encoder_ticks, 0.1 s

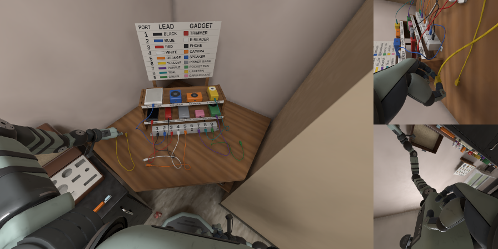R joints -14 49 120 112 18 -70 31, 150 -51 982, 33 26 91, -35 93 -14, 14, tips 15 21 91, 14 58 92, 6 36 62, -9 34 55. L joints 126 56 -18 88 -37 -10 -119, 490 480 897, 49 27 -83, -50 86 -1, 5, tips 14 -28 90, 15 -52 92, 5 -38 53, -8 -36 47. Torso joints 784. Base. Head 9 50. Camera 128 14 1512, 63 10 -77, 15 -99 0
1884,2603,3414,3317,2251,1257,2399,14,15,21,91,14,58,92,6,36,62,-9,34,55,3479,2689,1844,3049,1628,1932,693,5,14,-28,90,15,-52,92,5,-38,53,-8,-36,47,784,0,0,2048,2149,2618

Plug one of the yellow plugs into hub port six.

1884,2603,3416,3317,2251,1257,2401,14,15,20,91,14,57,92,6,37,62,-9,34,54,3615,2641,1720,3227,1612,1988,638,0,16,-40,84,17,-41,85,5,-38,53,-8,-36,47,784,0,0,2048,2149,2618
